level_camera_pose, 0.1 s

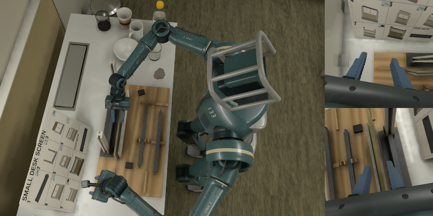R -157 1292 518, -4 85 -53, -100 0 8, 32. L -218 1189 189, -51 85 14, 27 0 96, 50. Base. Camera 1443, 4 91 41, 100 -4 0
R461823380496585447400500508032 L445797297449585514527500596050 B500500500

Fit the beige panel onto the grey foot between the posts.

R461826377496585447400500508032 L446797297
